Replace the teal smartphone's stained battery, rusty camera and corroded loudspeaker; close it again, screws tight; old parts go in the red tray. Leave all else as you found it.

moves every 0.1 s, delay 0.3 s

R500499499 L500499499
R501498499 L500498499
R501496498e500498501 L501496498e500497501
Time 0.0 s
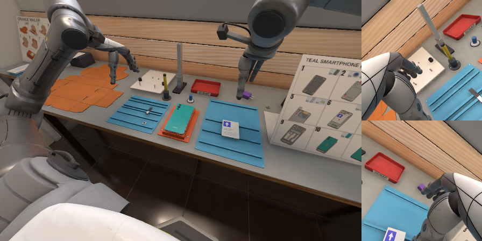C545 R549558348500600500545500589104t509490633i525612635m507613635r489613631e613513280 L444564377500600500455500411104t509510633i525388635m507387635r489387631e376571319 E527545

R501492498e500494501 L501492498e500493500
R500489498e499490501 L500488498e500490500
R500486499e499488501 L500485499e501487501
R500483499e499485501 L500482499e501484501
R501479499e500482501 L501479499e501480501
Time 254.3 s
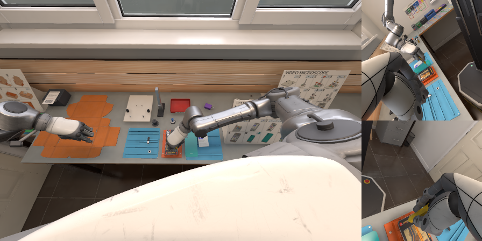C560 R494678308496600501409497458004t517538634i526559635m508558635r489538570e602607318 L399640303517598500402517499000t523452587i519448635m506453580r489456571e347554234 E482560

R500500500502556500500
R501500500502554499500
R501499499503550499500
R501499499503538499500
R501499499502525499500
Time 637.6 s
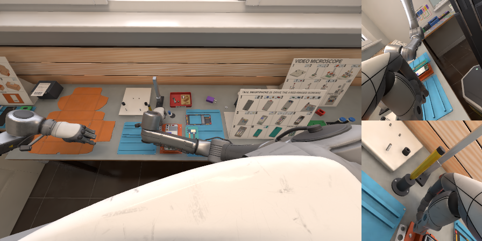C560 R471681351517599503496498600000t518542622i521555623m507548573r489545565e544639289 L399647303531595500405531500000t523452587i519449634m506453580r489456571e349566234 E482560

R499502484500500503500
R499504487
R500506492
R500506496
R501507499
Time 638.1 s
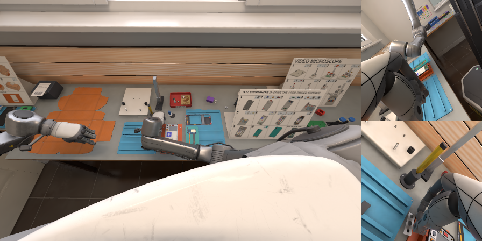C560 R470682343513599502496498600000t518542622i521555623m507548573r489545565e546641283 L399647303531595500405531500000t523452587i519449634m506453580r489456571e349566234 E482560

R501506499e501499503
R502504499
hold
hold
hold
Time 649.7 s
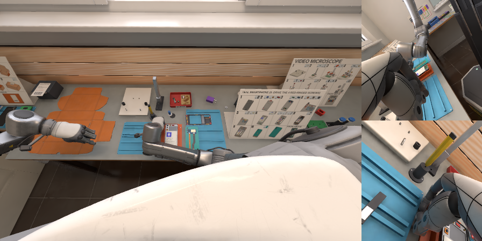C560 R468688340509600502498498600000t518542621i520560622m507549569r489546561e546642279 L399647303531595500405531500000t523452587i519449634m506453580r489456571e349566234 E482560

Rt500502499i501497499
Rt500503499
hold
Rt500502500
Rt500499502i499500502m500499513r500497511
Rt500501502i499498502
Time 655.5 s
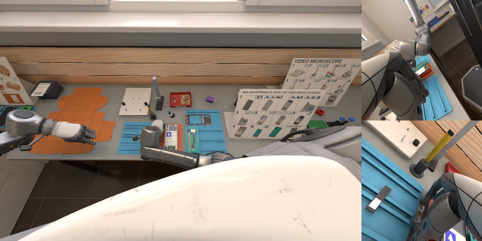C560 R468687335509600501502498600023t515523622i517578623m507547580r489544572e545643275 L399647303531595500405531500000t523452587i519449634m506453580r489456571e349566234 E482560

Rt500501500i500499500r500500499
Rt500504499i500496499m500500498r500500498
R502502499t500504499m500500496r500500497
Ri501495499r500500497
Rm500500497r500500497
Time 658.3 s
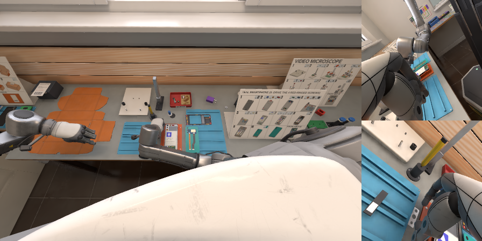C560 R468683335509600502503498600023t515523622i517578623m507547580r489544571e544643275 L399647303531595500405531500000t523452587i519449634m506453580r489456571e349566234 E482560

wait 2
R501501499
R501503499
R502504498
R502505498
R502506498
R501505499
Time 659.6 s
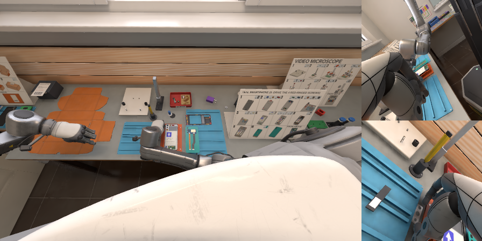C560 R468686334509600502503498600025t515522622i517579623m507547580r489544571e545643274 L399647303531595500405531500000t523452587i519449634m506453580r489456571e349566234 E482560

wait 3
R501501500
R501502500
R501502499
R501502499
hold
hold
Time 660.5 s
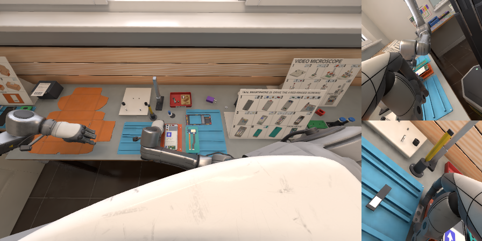C560 R468687334509600502503498600025t515522622i517579623m507547580r489544571e545643274 L399647303531595500405531500000t523452587i519449634m506453580r489456571e349566234 E482560

Rt500503501i500498501
Rt501505501i500496501
hold
Rt501505500i501495500
R501501499t500502499i500498499
Rt500505499i501495498m500500497r500500498
Rt500505499i501494498r500500497
R502501499m500500496r500500497
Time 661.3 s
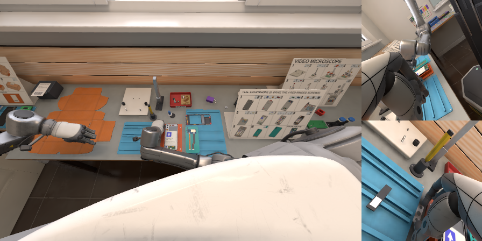C560 R468687334509600502503498600019t516526622i517576624m507547580r489544571e545643274 L399647303531595500405531500000t523452587i519449634m506453580r489456571e349566234 E482560

Rt500505499m500500497r500500497
Rt500505499m500500497r500500497
Rt500505499m500500497r500500497
hold
Rm500500497r500501497
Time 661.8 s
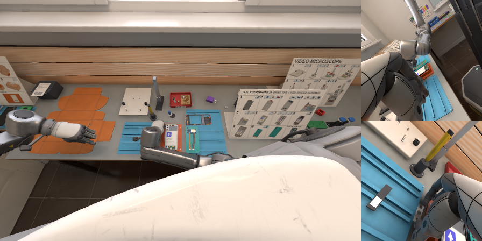C560 R468687334509600502503498600018t516527622i517576623m507547575r489544567e545643274 L399647303531595500405531500000t523452587i519449634m506453580r489456571e349566234 E482560

hold
Rt500505500m500501497
Rr500501499
hold
hold
R502502501
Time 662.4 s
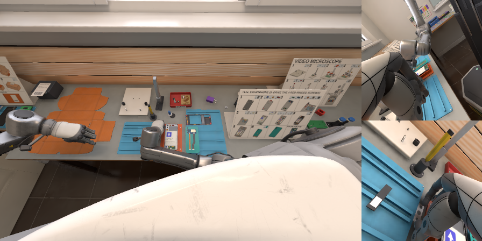C560 R468687334509600502503498600019t516527622i517576623m507548570r489545563e545643274 L399647303531595500405531500000t523452587i519449634m506453580r489456571e349566234 E482560

R502502503
R502502505
R502502507
R503502508
R503502509
R503502509i500496499
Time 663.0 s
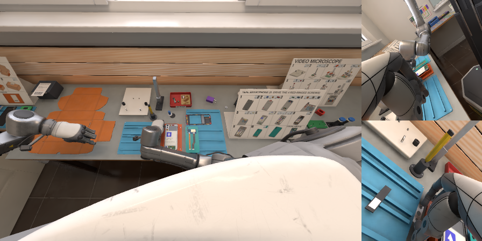C560 R468687336509600501502498600019t516526622i517575623m507548570r489545562e545643275 L399647303531595500405531500000t523452587i519449634m506453580r489456571e349566234 E482560

R503502509
R503502509
R502502510
R502502509
R502502509
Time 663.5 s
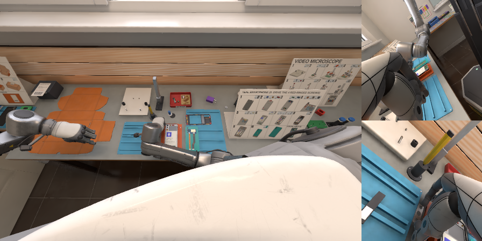C560 R469687340509600501502499600019t516526622i517575623m507548570r489545562e544642278 L399647303531595500405531500000t523452587i519449634m506453580r489456571e349566234 E482560

R502502509
R502502509
R502502509
R502502509
R502502509
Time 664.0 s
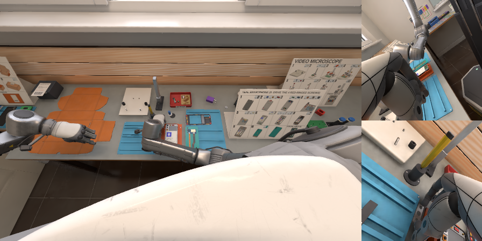C560 R469687345509600501503499600019t516526622i517575623m507548570r489545562e543642281 L399647303531595500405531500000t523452587i519449634m506453580r489456571e349566234 E482560

R502502509
R501502509
R502502509500501500500
R502502509500503500500
R503502509501506500500
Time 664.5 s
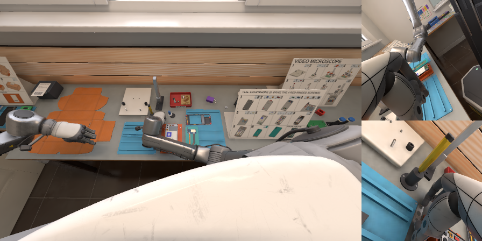C560 R469687349509600501502499600019t516526622i517575623m507548570r489545562e543641283 L399647303531595500405531500000t523452587i519449634m506453580r489456571e349566234 E482560

R503502508501507500500
R504502507500507500500e494497506
R504502506500507500500
R504502504501506500500
R503502502
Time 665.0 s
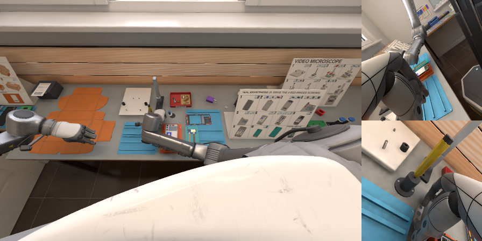C560 R469687354509600500510499599019t516526622i517575623m507548570r489545562e540640285 L399647303531595500405531500000t523452587i519449634m506453580r489456571e349566234 E482560

hold
R502502500500501500500
hold
R502502500
R502502502500501500500
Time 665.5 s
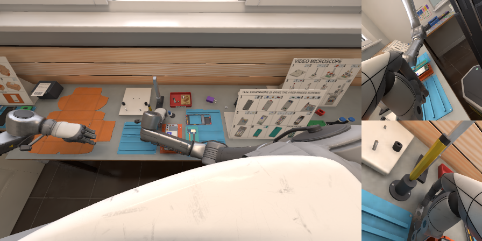C560 R470687355509600500517498599019t516526622i517575623m507548570r489545562e538639286 L399647303531595500405531500000t523452587i519449634m506453580r489456571e349566234 E482560

R502502504500502500500
R503502505500504500500
R504502504501506500500
R506502503501507500500
R507502503500506500500
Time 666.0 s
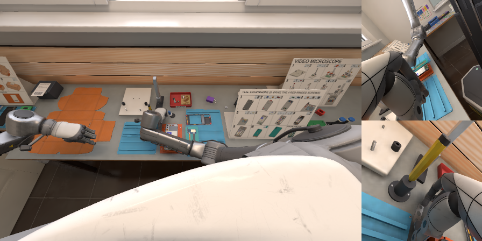C560 R470687356508600499519499598019t516526622i517574623m507548570r489545562e537639286 L399647303531595500405531500000t523452587i519449634m506453580r489456571e349566234 E482560

R508502502500505499500e499498505
R508502500500505499500e501498506
hold
hold
hold
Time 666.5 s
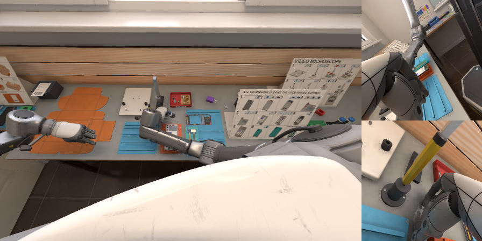C560 R472687357508600499528499596019t516526622i517575623m507548570r489545562e536638287 L399647303531595500405531500000t523452587i519449634m506453580r489456571e349566234 E482560

R501499499500500500500
hold
Rt501506498
Rt500504499i500496500
hold
R501499500t500502500
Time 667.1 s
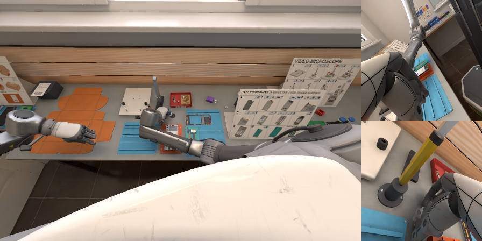C560 R472687357509600498531499595013t516531622i518571622m507548570r489545562e536638287 L399647303531595500405531500000t523452587i519449634m506453580r489456571e349566234 E482560

Rt499498500i500501500m500500502r500500501
Rt498492501i499508501m500499506r500499505
Rt498488501i499512501m500500507r500497508
Rt498490501m500500507r500498507
Ri499506500m500500505
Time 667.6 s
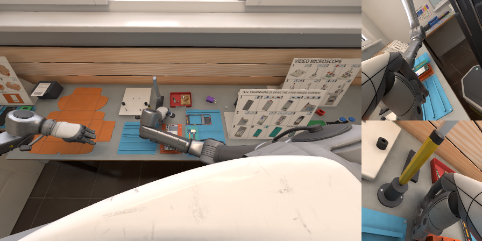C560 R472687357509600499531499595008t517533621i518568623m507548570r489546562e536638287 L399647303531595500405531500000t523452587i519449634m506453580r489456571e349566234 E482560

hold
Rt499497500r500500501
hold
Rt499496500
hold
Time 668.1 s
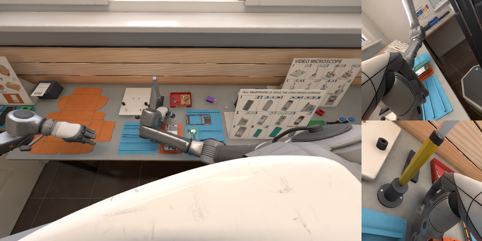C560 R472687357509600499531499595025t515523622i517581623m507547580r489543571e536638287 L399647303531595500405531500000t523452587i519449634m506453580r489456571e349566234 E482560

R502500499t499496501
Rt499495501
R503498499
R503496499
R502494499t499495501
R501494499
R501495499t500502500
hold
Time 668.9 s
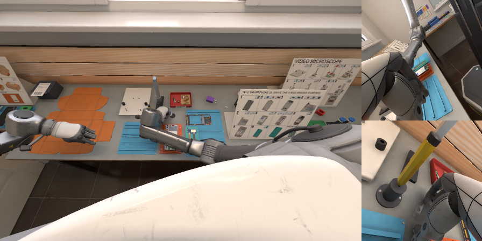C560 R473686357509600498531499595029t514519622i517581623m507547580r489543571e536638287 L399647303531595500405531500000t523452587i519449634m506453580r489456571e349566234 E482560

R501499500t501503499
hold
hold
hold
R501497499t500501500i500497500
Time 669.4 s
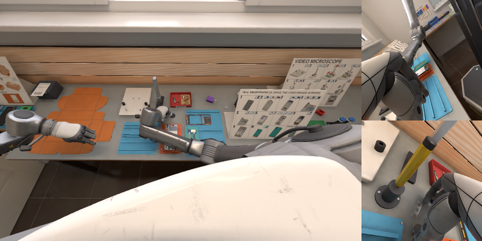C560 R473685357509600499531499595027t515521622i517581623m507547580r489543571e536638287 L399647303531595500405531500000t523452587i519449634m506453580r489456571e349566234 E482560

R501495499500499500500t501505500i501494500
R501494499500496501500t501508500i501491500
R502493500500492502500t502510500i501495500
R502492500499486503500t501504500i501495500
R502492499499480504500t500504500i500496500e530500512
R503494499498474505500i500496499e539499516
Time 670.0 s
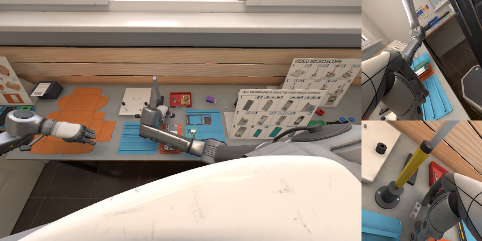C560 R473683357508600499525499597016t516528622i518573623m507547580r489543571e539639287 L399647303531595500405531500000t523452587i519449634m506453580r489456571e349566234 E482560

R504496500497471506500t501511497i502489496m500500497r500501498e541497516
R504496500497469506500t500501500i500499500m500500501r500501500e540495515
R503496500497469506500t500506499i501495499m500500499r500500499e539491517
R502497500497469507500t499496502i499505503m500500502r500500501e538488521
R502498501497469507500
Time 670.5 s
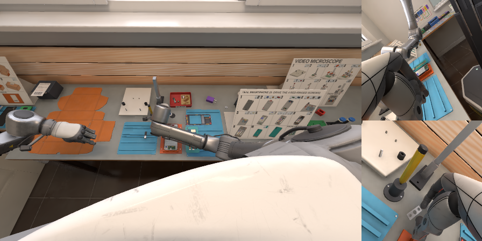C560 R473680357501600497479503598003t518537621i519564621m507547578r489544570e557638294 L399647303531595500405531500000t523452587i519449634m506453580r489456571e349566234 E482560

R502500502497469507500i499504501r500500501
R501501503497469507500
R500503504497469507500
R499504504497470507500
R499504504497473506500
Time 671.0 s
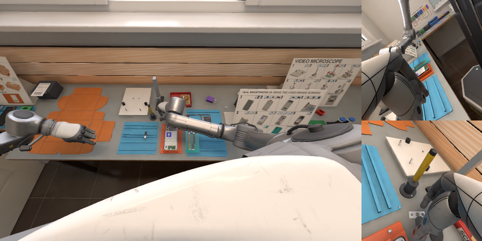C560 R473680357494599491430502572009t517533622i518569623m507547580r489544571e574630306 L399647303531595500405531500000t523452587i519449634m506453580r489456571e349566234 E482560

R500503504497478505500
R500502503498484504500
R500500502498490503500
hold
R501499500
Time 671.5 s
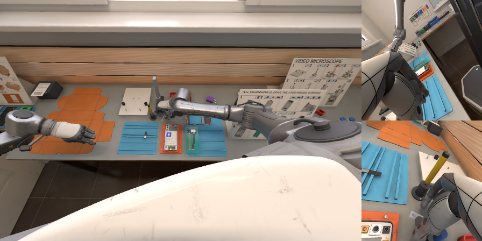C560 R472683359491598484406497535009t517533622i518569623m507547580r489544571e578616322 L399647303531595500405531500000t523452587i519449634m506453580r489456571e349566233 E482560

hold
hold
R501500500t500502500i500499500
R502501501500501500500
R502503502500502500500t501507498i501494498m500500498r500500499
R503504502500503500500t500502500i500499501m499500500r500499500
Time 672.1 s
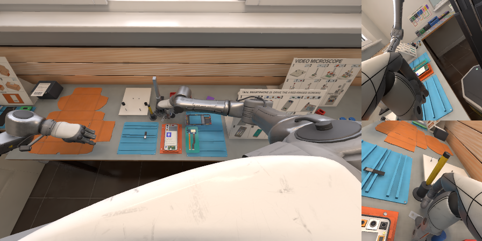C560 R472683359491598483405496531009t517533622i518569623m507547580r489544571e578614324 L399647303531595500405531500000t523452587i519449634m506453580r489456571e349566233 E482560

R503505503501504500500t500502500i500499500r500499500
R502506504501504500500t500508498i501493497m500500499r500500498
R502505503t500499500i500499500m500500501r500501500
R502504501500501500500
hold
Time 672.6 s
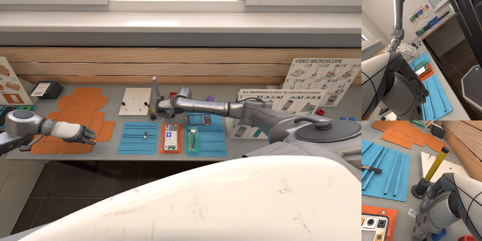C560 R473685361490598483407497536003t517537622i519566623m506547580r489543571e578616322 L399647303531595500405531500000t523452587i519449634m506453580r489456571e349566233 E482560

R501501499
hold
hold
hold
hold
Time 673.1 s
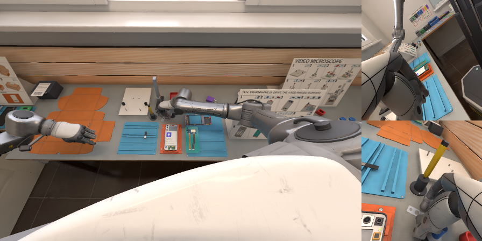C560 R473687362490598484407497537004t517536622i519566624m506547581r489544571e577617322 L399647303531595500405531500000t523452587i519449634m506453580r489456571e349566233 E482560

R501500500
hold
R501500499
R501501499
hold
R501500499
hold
Rt500499501
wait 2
Rt500502500i500497500
Rt500504500i500495500
hold
Rt501504500i501495500
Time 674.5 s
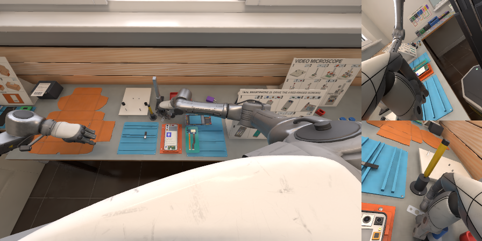C560 R473687362490598484407497537004t517536622i519566624m506547581r489544571e577617322 L399647303531595500405531500000t523452587i519449634m506453580r489456571e349566233 E482560

Rt500502499i500498499
Rt501505498i501495497m500500497r500500498
Rt501506498i501494497r500500497
Rm500500496r500500497
Rm500500497r500500497
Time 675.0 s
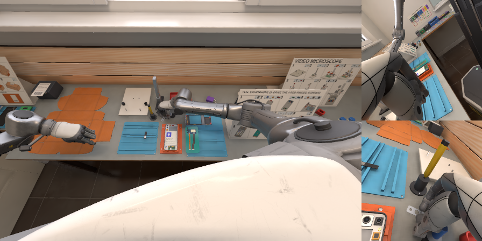C560 R473687362490598484407497537001t518538622i519563624m506547580r489544571e577617322 L399647303531595500405531500000t523452587i519449634m506453580r489456571e349566233 E482560

Rm500500497r500500497
Rm500500497r500500497
hold
Rm500500497r500501497
hold
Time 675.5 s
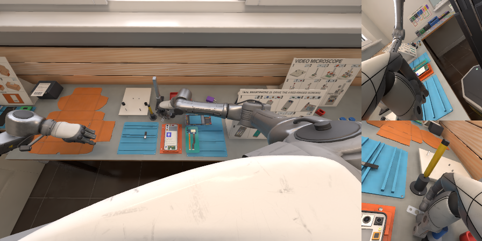C560 R473687362490598484407497537000t518538622i519563624m507547574r489544565e577617322 L399647303531595500405531500000t523452587i519449634m506453580r489456571e349566233 E482560

Rm500500497r500501497
hold
Rm500501497r500501498
hold
hold
Rt501509497i501491496m500501500r500501500
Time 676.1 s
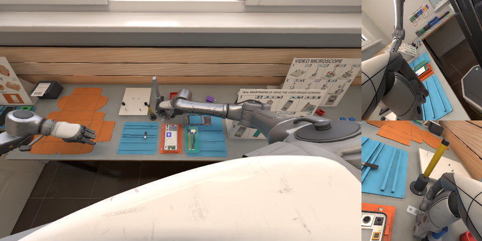C560 R473687362490598484407497537001t518538622i519563624m507547569r489545561e577617322 L399647303531595500405531500000t523452587i519449634m506453580r489456571e349566233 E482560

Rt501510496i501490495m500501500
Rt501510496
Rt501510496i502490495
Rt501510496
Rt501510496
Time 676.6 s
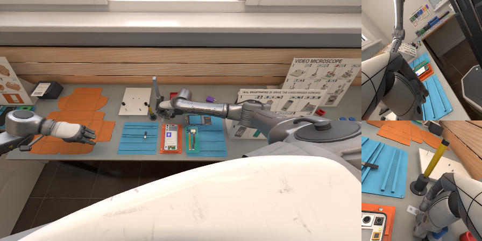C560 R473687362490598484407497537001t518538622i519563624m507549568r489547561e577617322 L399647303531595500405531500000t523452587i519449634m506453580r489456571e349566233 E482560

hold
hold
R501499499t501509497i501491496
Rt501508497i501492496
R501498499i501492497
R501496499t501505499i501495498
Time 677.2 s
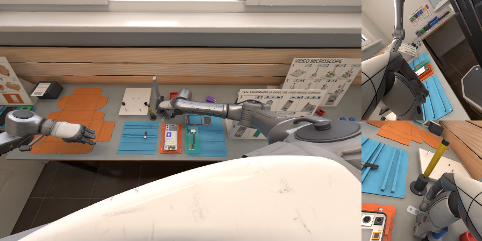C560 R473687362490598484407497537001t518538622i519563624m507549568r489547561e577617322 L399647303531595500405531500000t523452587i519449634m506453580r489456571e349566233 E482560

R501493500t501503499i501497498m500499501r500499501
R501491500m500499503r500499503
R501491500m500499504r500499503
R501492499i500497499r500499503
R501494499
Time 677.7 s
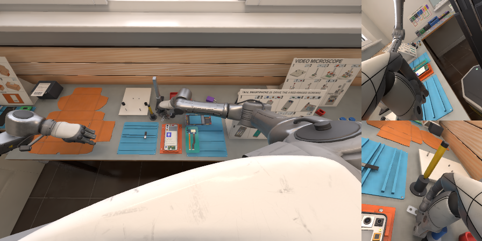C560 R473686362490598484407497537001t518538622i519563624m507548569r489546561e578616322 L399647303531595500405531500000t523452587i519449634m506453580r489456571e349566233 E482560

R501496499
hold
hold
R501499500
hold
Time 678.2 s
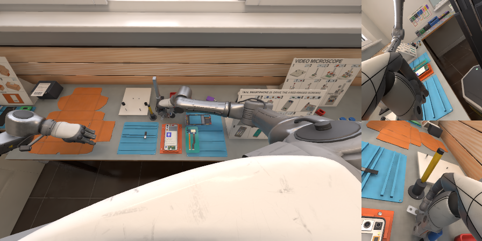C560 R473683362490598484407497537001t518539622i519563624m507547572r489545565e578616323 L399647303531595500405531500000t523452587i519449634m506453580r489456571e349566233 E482560

hold
R501498499
R501497498
R502495498
R502494497
R502492496
R503491495
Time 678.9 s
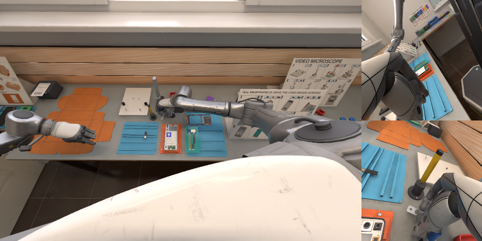C560 R473682361490598484407497537001t518539622i519563624m507547572r489545565e579615323 L399647303531595500405531500000t523452587i519449634m506453580r489456571e349566233 E482560

R504490493500498501500
R504491491500497501500
R505493489499495500500
R505495487499494500500
R506496486499492500500
